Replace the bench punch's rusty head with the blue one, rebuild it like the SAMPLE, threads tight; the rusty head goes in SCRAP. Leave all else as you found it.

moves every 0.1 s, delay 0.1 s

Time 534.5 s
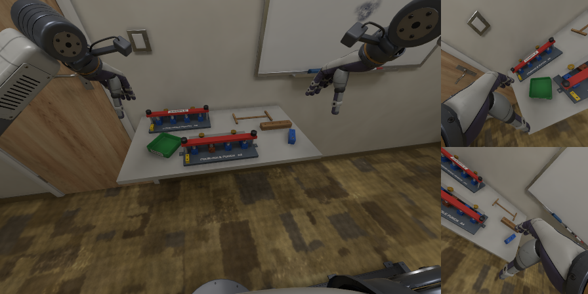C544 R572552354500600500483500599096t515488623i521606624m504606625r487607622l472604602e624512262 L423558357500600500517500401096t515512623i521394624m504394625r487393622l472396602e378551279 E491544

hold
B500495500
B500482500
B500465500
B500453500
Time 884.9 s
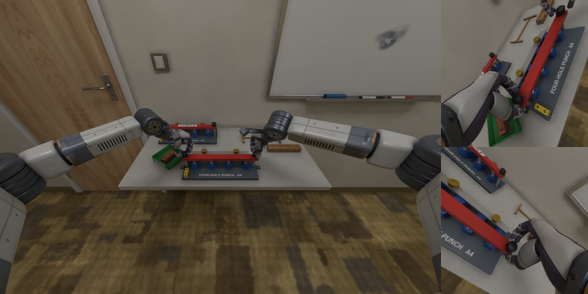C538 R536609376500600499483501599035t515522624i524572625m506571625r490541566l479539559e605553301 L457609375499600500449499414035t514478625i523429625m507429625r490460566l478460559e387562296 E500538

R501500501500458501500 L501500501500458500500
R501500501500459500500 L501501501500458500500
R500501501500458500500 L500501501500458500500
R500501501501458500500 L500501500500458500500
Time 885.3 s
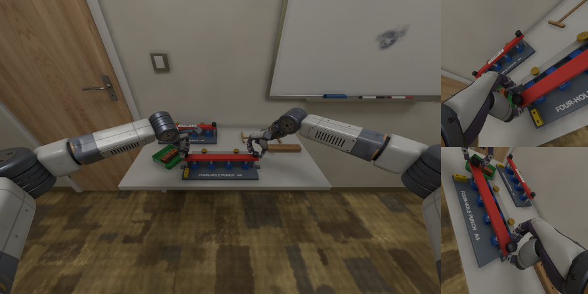C538 R536609376500600500431500573035t515522624i524572625m506571625r490541566l479539559e608556298 L457609375500600500506500400035t514478625i523429625m507429625r490460566l478461560e391561299 E500538

R500500501500456500500e479528514 L500501501500456500500
R500501500500450500500 L500501501499450501500
R500503500500445500500t500504500i500495500m500495500 L500501500499445501500t501494500i500505500m500505500e548501523
R500501501501445500500 L500502499499445500500e549495521
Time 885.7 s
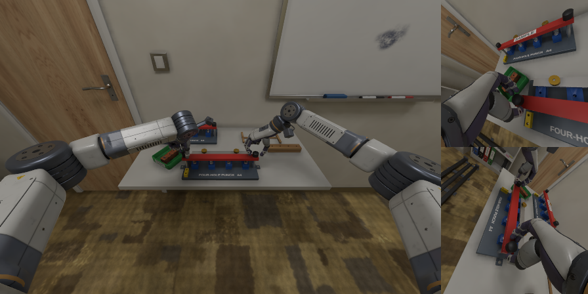C538 R536609376500600500401500515034t515522624i524572625m506571625r490541566l479539559e600566303 L457609376500600500566500425034t515478625i523429625m507429625r490460566l478461560e403562307 E500538

R499500500500449500500t500504500i500495500m500495500 L500501499499449500500t500494500i500505500m500505500e546485517
R499499499500468500500t500504500i500495500m500496500 L500500499499468501500t500499500i501500500m499500500
R499499499500486499500m500497500 L500499500500486501500t501493498i500502499m500502499r500500499l501500499
Ri500499499m500499499 Lt502483495i499507498m500507497r500500497l501500497
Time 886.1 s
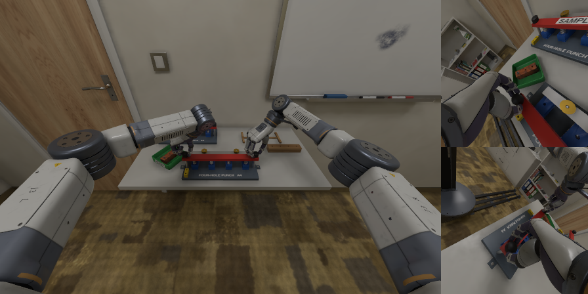C539 R536609375499600500409499458024t515526624i524565625m506565625r490541566l479539559e580564312 L457610375500600500597500474025t515473625i524434625m506433625r490460566l478461560e420558313 E500538

Rt501512497i499496499m500495498r500500498l500500499 Lt502481494i499509498m500508497
Rt502522493i499491497m499490496r500500497l500500497 Lr500500497l501500497
Rt502527490i498488496m499488494 Lt502481494i499509497m499508497r500500497l501499497
R500500500500512500500m499488495r500500497l501501497 L499499500500512500500t502477492i498511497m499510497r500500497
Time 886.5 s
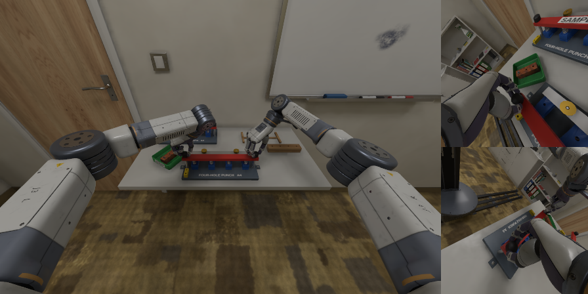C539 R536609376500600500409500458020t516528624i524563625m506564625r490541563l479539557e579564313 L457610375499600500597501475020t515470624i524435625m506436624r490460563l479461556e421559313 E500538

R500500501500533500500t502526491i498488496m500487495r500500497 L499499500500533499500t502476491r500500497l500500498
R500499500501549500500t501524492i499489497m500488496l501501498 L499499500500549499500t502474490i498511496m500510496r500500497l500500498
R500499500501555500500t501519494i499491498m500490497r500500497l500500498 L499499500500555500500i498512496l500500498
R500499500500555500500t501522493i498490497m500489496l500500498 L499499500500555500500r500499498l500499498
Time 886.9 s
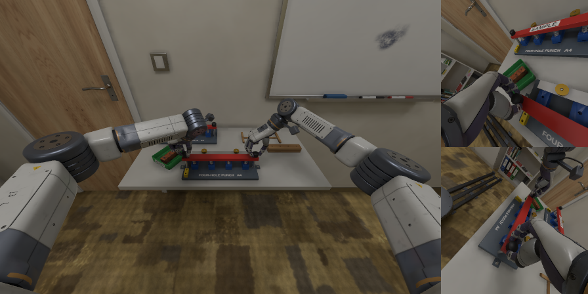C538 R536610376500600500400500505019t516529624i524563625m506563625r490541560l479540555e592567307 L457610375500600500574500433019t515470624i524436625m505437624r490460559l479460553e411558310 E500538

R500500501500550501500t501521493r500501497l500500498 L500499500500551500500
R500500500501547501500t501518494i498491497m500490496l500501498 L500499500500548499500
R500500500500544500500t501516496i499493498m500491497r500501498e512493492 L500499500500545499500t502476491i498511496m500509496r499499499l500499499e472485481
R500500500500544500500t501515496m500492497r500501499 L500499500500544499500
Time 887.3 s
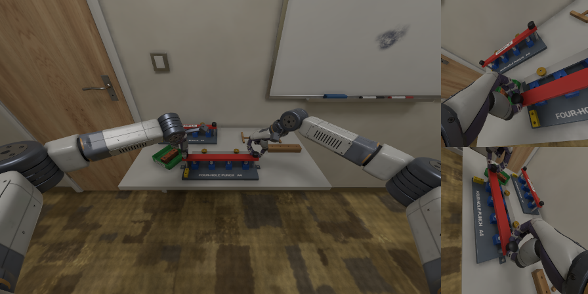C538 R536610376500600501426500568020t515529624i524563625m506564625r490541557l479541552e607566298 L457610375499600500513500401019t515470624i524436625m505437624r490459557l479460552e395559302 E500538

R500500500500544500500i499494498l500501499 L500499500500544499500t501477492i498511497r500499499
R500500500500543500500t502514496r499501499 L500499500500543499500
R500500500499542500500t502513496r499501499 L500499500500542499500r500498499l500499500
R501500500499543501500t502514496e483495513 L501499500500542500500t501480493i499511497m501508497
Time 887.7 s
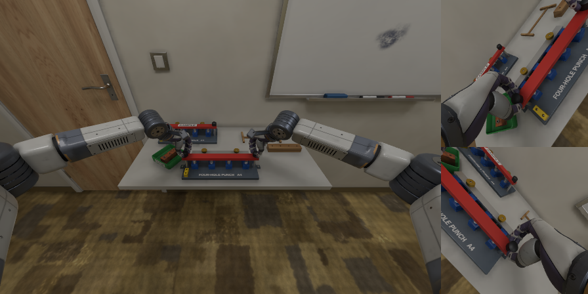C539 R536609376500600500478500598020t515528624i524563625m507564625r490542556l478542551e607563298 L457609375500600500454500411019t515470624i524435625m505436624r490458556l478459551e388555296 E500538

R501500500500542500500t502516495i498492498m499490496 L501499500500542500500t501478492i498512496m501509496
R500500499500542499500t503519494i498491497m499489495 L501499499500542500500t501477492
R500500499499544500500t502520494i498490497 L501499499500545500500t501478492i498511496e522523515
R500500499499549500500 L501499499500550500500t501481493i499509497m499508497
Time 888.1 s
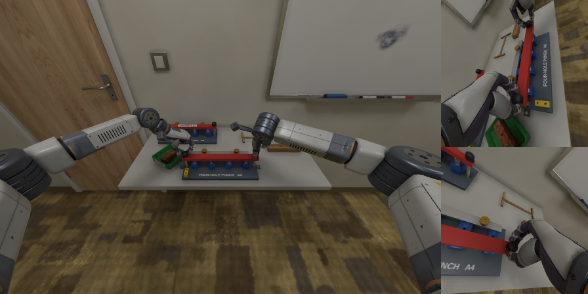C539 R536609376500600501537499593020t515529624i524563625m506564625r490543556l478542551e599563304 L457610375500600500412500452019t515470624i524436625m506436624r490457556l478458551e389561297 E500538

R500500499499553500500t502521493m500488496e454502521 L500499499500553500500t501484495i499508498m499507498
R500500499499554500500e453492519 L501499499500554500500t502480493i498509497m500508497
R500500498499549500500t501515496i499493498m500492497e456484516 L501499499500550500500t501485496i499507498m500507498
R500499498500531500500t500504499i499498499m500498499e473483509 L501499498500532500500t500495499i500502499m500502499
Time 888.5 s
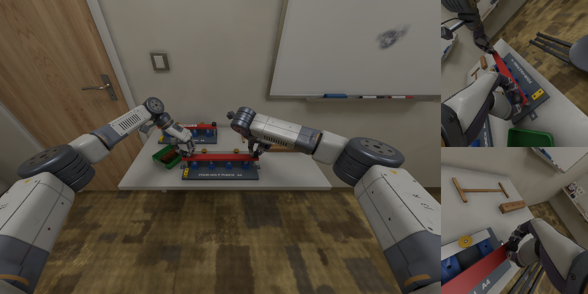C539 R536609376500600500589500545019t516529624i524563625m506564625r490543556l478542551e582562312 L457610375501600500403501523020t514470624i524436625m506436624r490457556l478458551e406565307 E500538

R500499499500514500500t500499500i500501500m500501500 L500499498501514501500t500501500i500499500m500499500
Rt500497500i500503500m499503500e496491502 L500498498501504502500t500502499i500496500m500496500
R500498499t500495500i500506500m499505500 L500498499t500505499i500494500m500494500
Rt500494500i499507500m500506500r500498503l500499501e499492501 L500498500t501505500m500494501r500501502l500500503
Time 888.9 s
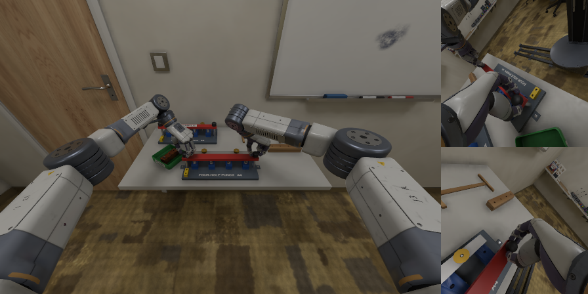C538 R536609376500600500597500526025t516526624i524566625m506566625r490543556l478542551e574557315 L458609375500600500410500543026t514475624i524434625m506433624r490457556l478458551e416563312 E500538

R500498500500495500500t500497500i499505500r500498506l501498505e503488499 L499498501500494500500i500496501r500502506l501502505
R500499500500476500500r500499505l500498504e520485494 L498499501500475500500t501501501r500501504l501503506e467503489
R500499500500457500500r500500503l501499506 L498500500500457500500m501500500r500501506l500501503
R500499499500448500500r500500502 L499499499500448500500r500501505l500500502
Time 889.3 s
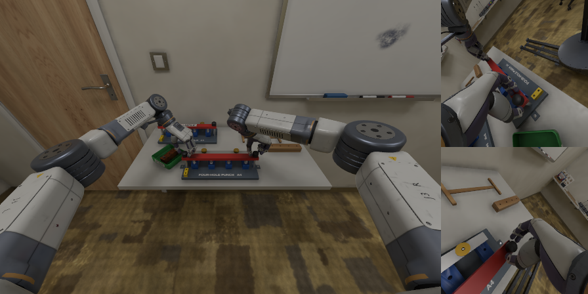C539 R536609376500600500589500546035t515522624i523572625m506572626r490541561l478540555e577552313 L457609375500600500402500522035t515478624i524429626m506429625r490459561l479460556e411564310 E500538

R500499499500447500500r500500502l501499504 L501500499500447500500r500502503l500500502e452498472
R501500500500450501500r500500502l500500502 L501500500501449500500r500500502
R501500500500454501500r500500502l500500501 L501500500501453499500r500500501
R500500500500456501500r500500502 L500500499501456499500l501500501e480484485
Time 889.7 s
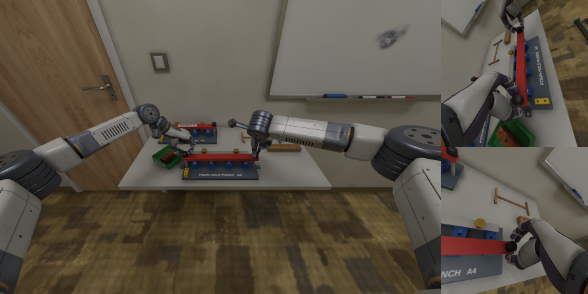C539 R536609376500600499536500593035t515522624i523572625m506572626r490541564l478539559e595551307 L457609375499600500413499451035t515478625i524429626m507429625r490460565l478460558e392563299 E500538

R500499500501457500500 L500500499500457499500
R500500501501459501500 L500500500500458500500l500501501e497491498
R501501501500459501500 L501501500500459500500
R501501502500459501500 L501500501500459500500
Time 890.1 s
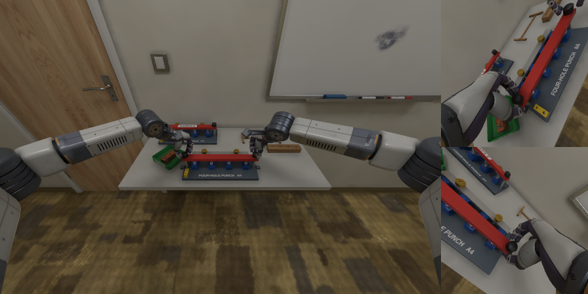C538 R536609376500600500476500597035t515522624i523572625m506572626r490541565l478539559e606553300 L457609375499600500455500410035t515478625i524429626m507429625r490460566l479461559e387558296 E500538

R500500501500459500500 L500500501500458500500
R501501500500459500500 L500500501500458500500l501500500
R500500501500458500500 L500501501500458500500e523496517
R500501501501458500500e487521509 L500501501500458500500
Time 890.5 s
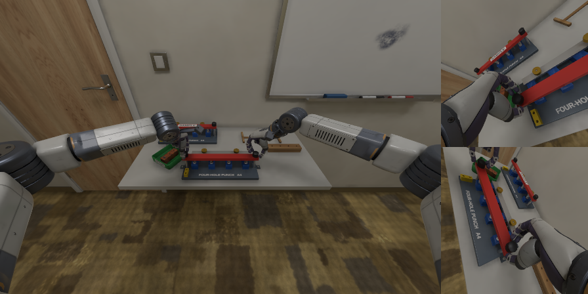C538 R536609376500600500427500568035t515522624i523572625m506572626r490541565l478539559e608557298 L457609375500600500512500401035t515478625i524429626m507429625r490460566l479461560e392557300 E500538

R499501501501455500500e475531516 L500501501500454501500
R500502500500448500500m500498500 L500501500500448501500t500498500i500502500m500501500
R500502499499444500500t500504500i500496500m500495500 L501501500500444500500t500494500i500506500m500505500
R500502500500445500500m500495500 L501503500499445500500i500506500e549499519
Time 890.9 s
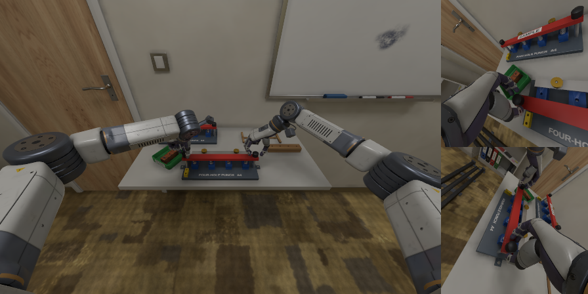C538 R536609376500600500400500507034t515522624i523572625m506571626r490541565l478539559e598567304 L457609375500600501572501431032t515477625i524430626m507429625r490460566l479461560e405557308 E500538

R499500500500456500500t500504500i500496500m500494500 L500502499499456500500t500495500i500506500m500505500
R499499500500475499500t499504500i500496500 L500499499500476501500i500502500m500501500
Rt499499500i500496500e486496505 Lt501489497i499505498m499504498r500500499l500500499e508492502
Rt499501500i500501500 Lt503479493i498510496m499508496r500500497l500500497
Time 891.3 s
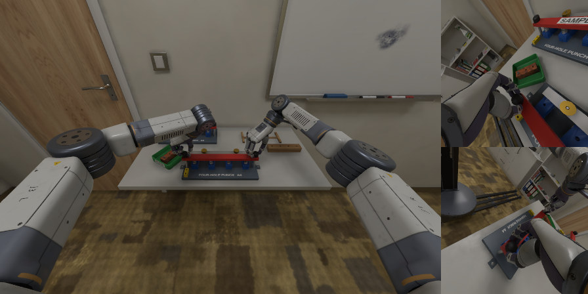C539 R536610376499600499409499458024t515526625i523566625m506564626r490541565l478539559e579565313 L457610375500600500597501474023t515473625i524435626m507434625r490460566l479461560e420557313 E500538

Rt500510498i500498499m500495498r500500499l500500499 Lt503474490i498514495m499511495l501500497
Rt501517495i499495498m500492496r500500497l501500497 Lt503474490r500500497
Rt501512497i499496499m500493497 Lt502481494i498512497m500507498r500500497l501499497
R500499499t501513496i499495499m499491497r500500497l501501497 Lt503480493m500508498
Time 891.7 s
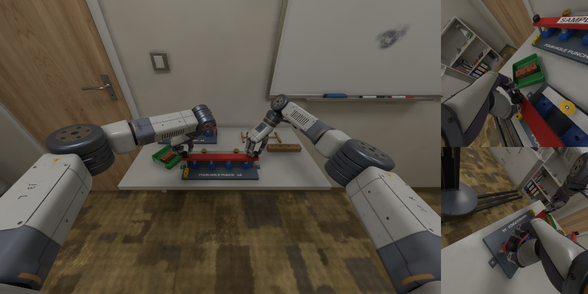C539 R536610376500600500409500458021t515528624i523564624m506564625r490541563l479539558e578564313 L458610375499600500597501474019t514469624i525436625m505436624r490460562l479461557e421555313 E500538

R500500499t501516496i499494499m499490497r500500497 Lm500507498r500500497l500500498
Rt501519494i499493498m500489496l500500498 Lt502483495i498510497m500506498r500500497l500500498
Rm500490496r500501497l500500498 Lt502485495i498509497m500504498l500500498
Rl500500498 Lr500499498l500499498
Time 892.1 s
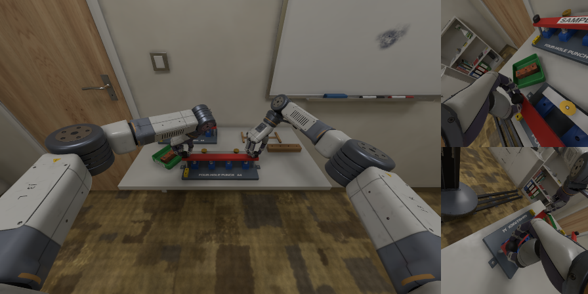C539 R536610376500600500409500458020t515528624i523564624m506563625r490541560l479540555e579565313 L458610375499600500597501474019t514470624i524436625m506437624r491460559l479460553e421555313 E500538

Rr500501497l500501498 Lt502489497i498507498m501502499
R500499500501502500500 L499499500500502499500t502486496i498508498m501503499r499499499l500499499
R500499500501519500500 L499499500500519499500t502485496m500504499r499499499l500499499
R500499500500539500500r500501498l500501498e549510479 L500499500500539500500t502482495i498510497m500505499
R500499499500551500500 L500499500500551500500t502480494i498511497m500506498r500499499l500499499
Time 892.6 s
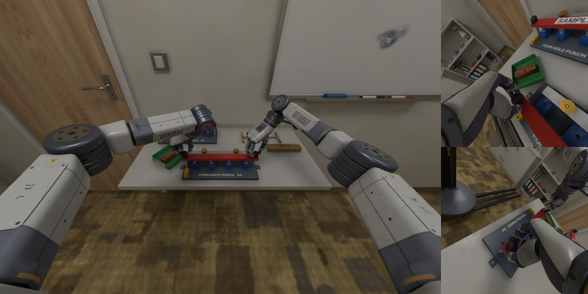C539 R536610376500600500406500466020t515529624i523564624m506563625r490542557l478541552e583566311 L457610375500600500594500465020t515471624i524436625m506437624r490459557l479459552e418554312 E500538

R500499499500554500500t502521493i499491497m500489495r500501499e551501472 L500499500500553500500t502479493r500498499e454493481
R500499500500552501500t502524491i499490497m500487494 L499499499500552500500t502483495i499510497m500505498
R500499500501548501500t503526491i499489497m500486494 L500499499500548500500t502482494
R500499499501546500500 L500499500499546499500t501483495m500504498e466501479
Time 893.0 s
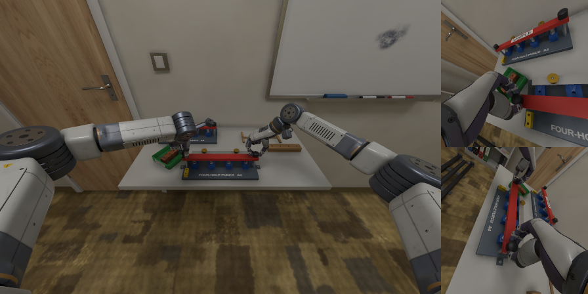C539 R536610376500600499407501537019t514529624i524563624m506563625r490543556l478542551e603567301 L457610375499600500547500412020t515471624i524436626m506437624r490457556l478458551e401552305 E500538

R499499499500544500500t503525491 L500499500500545499500t500484495i498509497
R499499499500544500500t503523492i498491497m499487494e502505498 L500499499500544499500e477500484
R499499499500543500500t504521493i498492497m499489495e494522502 L500499499500543499500e484498488
R499499500500542500500t504519494i498493498m499490496e488522506 L501499500500542499500t501482495i498511497m500506498
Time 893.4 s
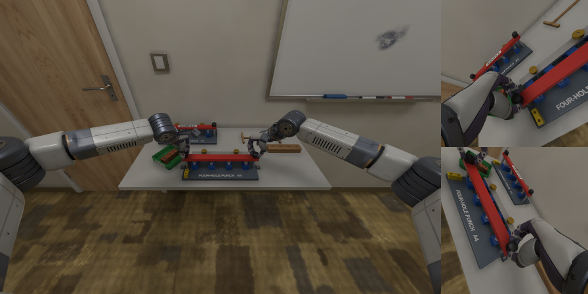C539 R536610376500600500447500585019t514529624i524563624m506563625r490543556l478542551e608565297 L457610375499600500486500401020t515470624i524435625m506436624r490457556l478458551e390553298 E500538

R500499500500540500500t503515495i499494498 L501499499500540499500
R499499500500529499500t501507499i500497500m500496499 L500499499500528499500t501493498i499504499m500503499
R499499500500514499500t499499500i501500500m501501500 L501499499500514500500t500501500i500499500m500499500
Rt500498500i500503500m500503500 Lt499503500i500497500m500497500
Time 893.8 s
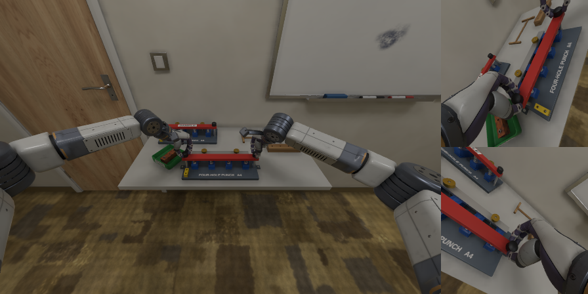C539 R537610376499600501497499600020t514528624i524564625m506563625r490543556l478542551e604571300 L457610375500600500438500421020t516470624i524435626m506436624r490457556l478458551e387555295 E500538

R500499499499502500500t500496500i500505500m500505500 L501498499500502500500t498505500i500496500m500495500
R500498500499501500500t501495500i499507500m500507500r500500503l500499503 Lt499506500i500494500m501494500r500502504l500501503
R500498500500499499500t501496500m500506500r500499504 L499499500500499500500i500496500r500501504
R500499500500489499500i500502501m500503500r500498507l501498506 L500500500500489501500r500502507l501502506
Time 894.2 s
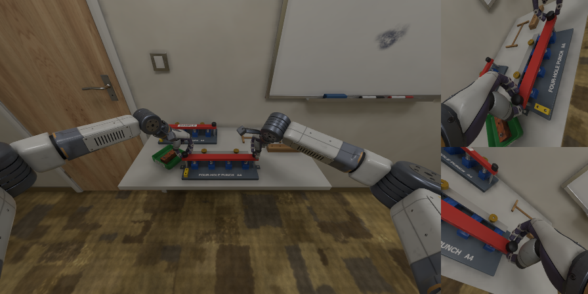C538 R536609376499600500501500600032t514523624i524570625m506570626r490542557l478541552e603571301 L457609375500600500435500424032t515477625i524429626m506430625r490458558l478459552e387555296 E500538

R501501500500478500500l500499503 L500500500500478501500l500501503
R501501500500471500500t501500500r500500503l500500503 L501501500500471500500m500500501r500500503l500500503
R501501500500471500500t501504500i500496500m500496500r500500504l501499503 L501501500500470500500t500495500i500505500m500502501r500500503l501501504
R500501500500471500500i500493500m500495500l501499503 L500501500500471500500t500494500i500506500m500504501l501501503e508493506
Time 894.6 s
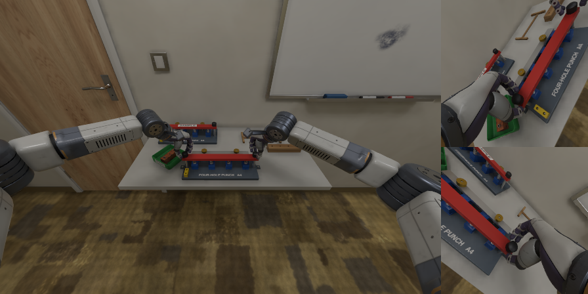C538 R536609376500600500476500597034t514522624i524571626m506572626r490541563l478540557e605571298 L457609375500600500456500410035t515478625i524428626m507428625r490459563l478460556e387553296 E500538

R500501501500472501500t500504501m500494500r500499502 L499501500500472500500t500494500i500506500m500505500
R500500500500480501500t500504501i500496500m500494500 L500500500500480500500t500495500i500505500m500506500
R500500500500491500500t500504500 L501500500500491500500t500497499i499503499m500502499
Rt500508497i499494498m500497498r500500499 Lt501488497i499507498m499505498r500500498l500500498
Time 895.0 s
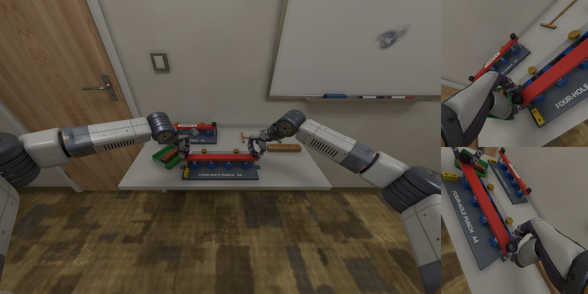C538 R536610376499600500443500582024t515526625i524564626m506565626r490540566l479539559e607571297 L457610375500600500491500400024t515472625i524434626m507433626r490459566l479461559e390551298 E500538

Rt501517494i498489496m500493496r500500497l500500498 Lt502482494i498509497m499507496r500500497
Rt501519493i498489496m500492496l501500497 Lt502482494m499508497l501500497
Rt502523492i498488496m500491496r500500497 Lt502479493i498512497m500509497r500500497
R500499500500505500500t503526491i498486496m500489496r500500497l501501497 L499499500500505500500t502476492i498513496m500511496r500500497l501499497
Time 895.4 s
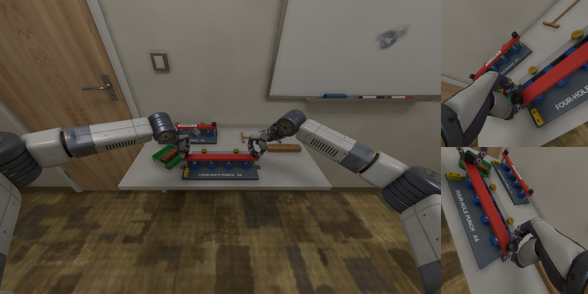C539 R536610376500600500441500581020t515528624i524563625m506563624r490540564l479539558e607571297 L457610375500600500493500400020t515470624i523436625m506435625r490460563l479461557e391551299 E500538

R500499500500518500500i498485495r500500497 L499499500500518500500
R500499500500530500500t503526490r500500497l500500498 L499499500500530500500t502475491i498514496r500500497l500500498e490500492
R499499500500536500500m499489495r500500497l500500498e493494507 L499499500500536500500t501473490i498515495m500511496l500500498
R499499500500537500500l500500498 L500500501500537499500r500499497l500500498
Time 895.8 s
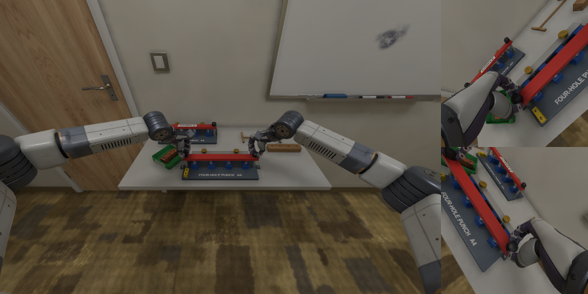C539 R536610376500600500461500592019t515529624i525562625m506563625r490540560l479540555e607571297 L457610375499600500471499404019t518470624i523435626m506436625r490460560l479460554e388551297 E500538

R499499500500536500500 L501500501500537499500t498474490i498517494l500499498
R499499500500536500500t507526491m500488495r499501498l500501498 L501499500501537500500t496474489m500508496
R500499501500536499500 L502499499501537500500t494473489r499499499l500499499
R500499501500537499500t511526491i497488496m499486494 L502499499500537500500
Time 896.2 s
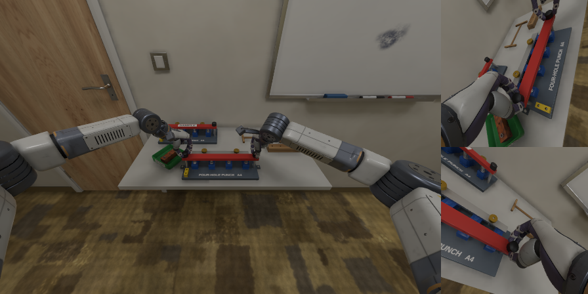C539 R536610376499600500510500599018t510529623i525560625m506564625r490540558l479540552e601570301 L457610376500600500428500430018t522469624i523435626m506439624r490459557l479460552e388555296 E500538

R501499500500537500500i497490496r500502499l500501499 L502499499500538500500t491474490i499518494m500507497r500499499l500499499
R501498499500532500500t512527491e475498513 L503499498500533500500
R502498498499518500500 L503498496500519500500t489475489i499520493m500504498r500499499
R502498498499507500500 L503498496500508501500
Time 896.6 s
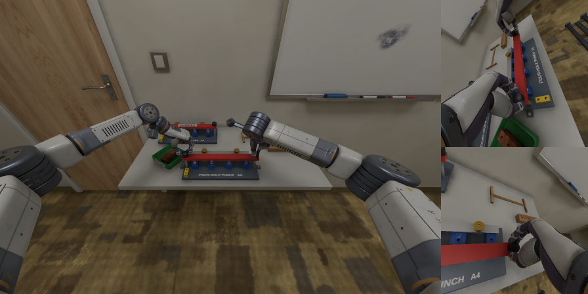C539 R536610376500600501556500583017t510530623i524558624m506565625r490542556l478541551e591571307 L457610376501600500404501472016t523468624i524434626m505441623r490458556l478458551e394561300 E500538

Lt486475490
Rt511525490m499484493r500501500 Lt485476490
R502498498500503500500 L502498497499504501500t484475489i497519494m502502499
R502498498500510500500 L502498497499511501500
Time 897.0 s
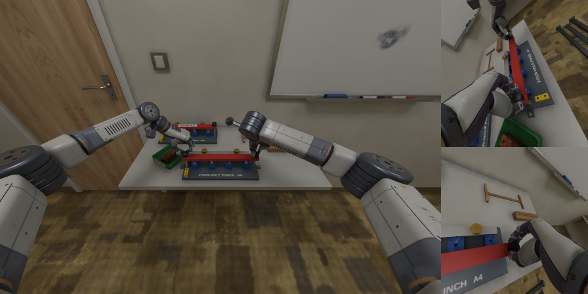C539 R536610376500600500561500580017t512530624i524558624m506566625r490543556l478541551e589571308 L457610376500600501403501477015t524468624i525434626m504442623r490457556l478458551e395562301 E500538

R503498498500516500500 L503498496500517500500
R503498498499518500500 L504498496500520500500
R503498497499516500500 L503498494499517501500t501481493i496523492m501503499
R504498496500510500500t505522491m499483492 L500498494499510502500t514487496i497517494m500507497
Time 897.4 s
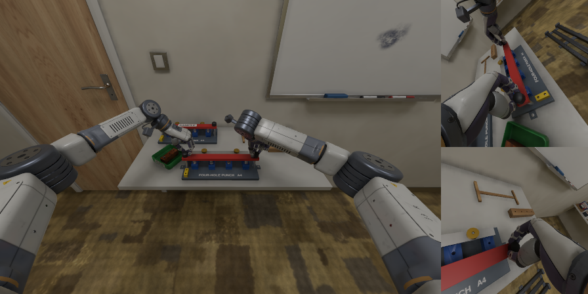C539 R535610376500600500573500568014t518532623i524556624m507566625r490543556l478541551e584571309 L458610376502600501400502495000t502455618i524437626m506443623r490457556l478458551e400563303 E500538

Rt497517494i498493498m499481492 Li498515495
Rt493512495i498493497m499486495 L495498494t513490497m499509496
Rt492507498i499492498m498487496 Lt513490497i498515495m499510496
R500498492499500500500t493505499i499493498m498489496 L495499494500501501500t512492498i497514495m499509497l500500501
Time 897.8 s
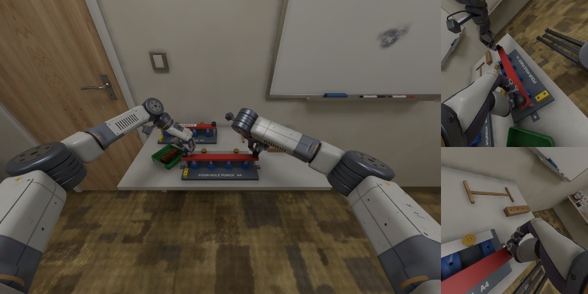C539 R536610377500600501579499561000t527549618i522554623m508561624r490543556l478541551e582571310 L458610376501600500400501503000t504451617i524441625m507442623r490457556l478458551e403563305 E500538

R500498492499501500500t491494503i500502500m499497498r500498502l501499502 Lt511504503i498504498m499500499r500501503
Rt489478506i501514501m500508500r500499504l501498505 L495499493500502502500t509522506i500491500m500488501r500501504l501502505e499496501
R500498493499501500500t488470506i501519501m500513500r500498505l501498508 L495498494t508530506i500485500m500483501r500502508l501502507
Rt486466506m500513501r500499504 L495499494499501501500t509533506i501485500r500501504l501502506
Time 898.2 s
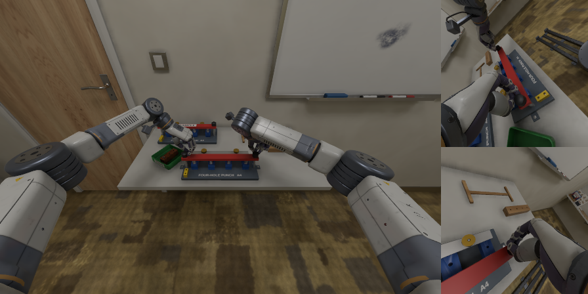C539 R536610377500600501580499560000t528548618i523560624m506564625r490542558l479540553e581571310 L458609376501600501400501505000t504453618i523438625m507439624r490458558l478459552e403562305 E500538

R498499493t484464505m500507500 L495499494t515529504i500492500l500501504
R499499496500493500500t487479500r500500502 L498498498500493501500t508511501r500500502l500500502
R501500500500478501500t498498500r500500502l500500501e521495493 L500500501500478501500t502499500
R502502501499465500500t502507500m500499500r500500502 L500501500500465501500t499494500r500500502
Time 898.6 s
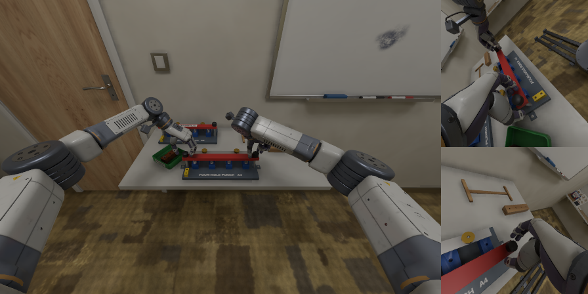C538 R536609376500600501579499562049t512511624i524575626m507576625r490541563l479539559e582571311 L458609376500600500400500503048t517488624i524424626m507425625r490459563l478461559e402561306 E500538

R500500499500460500500r500500502 L499500498500460500500t498495500r500500502
R499500498500460500500t502505500 L500499498501460500500e475487483
R500500500500460501500r500500501 L500501499500461500500
R501501500500460501500t501509500i500490500m500491500 L501501500500461499500t500491500i500510500m499509500
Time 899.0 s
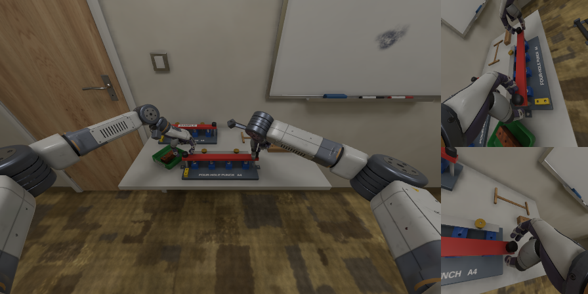C538 R536609376501600500538500593042t514518624i524575626m507575625r490541565l479539560e595571306 L457609376499600500412499453042t515482624i524424626m507425625r490459566l478461559e391559299 E500538

R501502499500460501500t501511500i500488500m500489500 L500502499500460499500t500489500i500512500m499511500e494481495
R501501499500466500500t500508500i500495500m500493500 L500500500500466499500t500492500i500505500m500504500
R501500501501481501500t500506499i499497499m500498499l500500499 L500499500500480500500t500494499i500503499m500503499r500500499
Rt501512496i499494497m499495497r500500498l500500498 L500501500500493500500t501487496i499507498m500507497r500500497l501500498
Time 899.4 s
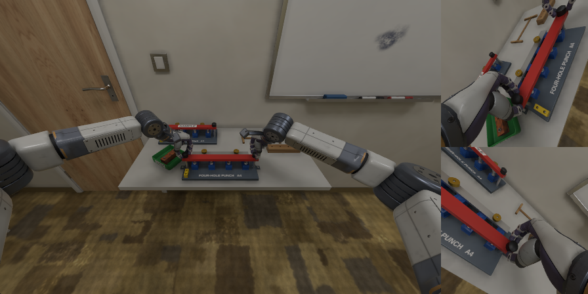C538 R536610376501600500485500599024t515527624i524566626m507567625r490541565l479539560e604571299 L457610375500600500448500415024t515473624i524434626m506433626r490459566l478461559e387552296 E500538

R499500500t502522492i498489496m499490496r500500497l501500497 Lt502477492i498512496m499512495
R499499500500500500500t502524491i499489497m499490496 Lt503476491i498513496m499512495r500500497l501500497
Rt502524491i499489497m500489496r500500497l501501497 L500499501t503475491i498513496m500513495r500500497
Ri499488497m500489496r500500497 Lr500500497l501500498
